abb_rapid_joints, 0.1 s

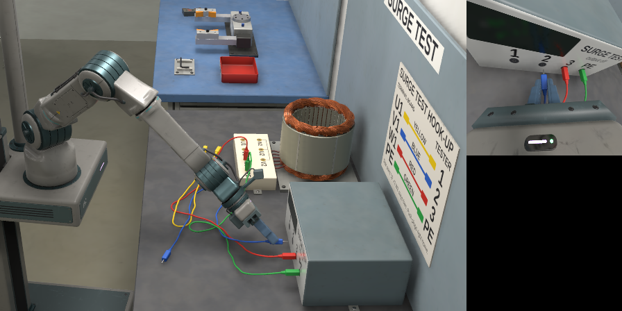R joints 43 43 26 98 -144 10 -87, 711 -265 52, 73 -21 -65, 12 -89 43, 12. Torso joints 481. Base. Camera 676 -1637 1115, -5 85 -52, 100 8 5
MoveAbsJ [42.7,43.3,25.9,98.5,-144.4,10.1,-87.5], vmax, fine, tool0;
g_MoveTo 11.8;
Set_torso [480.6];
Set_base [0.0,0.0,0.0];

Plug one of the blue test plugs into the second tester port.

MoveAbsJ [42.1,43.3,25.4,98.1,-144.0,10.0,-87.5], vmax, fine, tool0;
g_MoveTo 0.0;
